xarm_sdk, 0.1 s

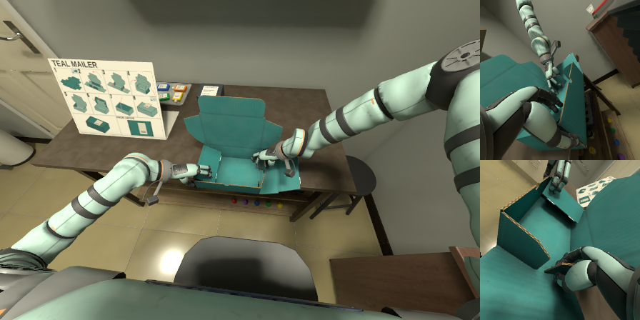R 450 -53 17, -4 -7 -100, 40 91 -8, 16, tips 14 45 99, 21 52 103, 4 96 104. L 355 174 56, 11 -26 -96, -46 84 -28, 54, tips 13 -5 104, 17 -73 106, 3 -71 105. Base. Head 6 50. Camera 127 8 559, 54 7 -84, 10 -99 -1
right.set_servo_cartesian([449.9, -53.0, 17.4, -175.5, -0.4, 156.6])
right.set_gripper_position(171)
right.move_thumb(13.6, 44.9, 99.1)
right.move_index(21.2, 51.6, 103.1)
right.move_middle(3.9, 95.9, 103.7)
left.set_servo_cartesian([355.2, 174.1, 56.4, -163.8, -1.5, -151.8])
left.set_gripper_position(569)
left.move_thumb(12.8, -5.4, 104.4)
left.move_index(17.4, -73.1, 105.5)
left.move_middle(2.8, -70.8, 104.7)
base.move(0.0, 0.0, 0.0)
head.move(5.9, 50.1)

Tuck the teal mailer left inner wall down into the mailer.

right.set_servo_cartesian([449.0, -55.4, 7.3, -173.1, -0.9, 156.6])
right.set_gripper_position(12)
right.move_thumb(20.1, 58.7, 92.7)
right.move_index(17.5, 35.5, 95.9)
right.move_middle(4.3, 88.8, 106.3)
left.set_servo_cartesian([364.3, 175.3, 50.9, -164.6, -0.7, -160.3])
left.set_gripper_position(567)
left.move_thumb(12.3, -5.1, 104.6)
left.move_index(17.4, -73.3, 105.5)
left.move_middle(2.9, -70.1, 105.2)
base.move(0.1, -0.1, 0.0)
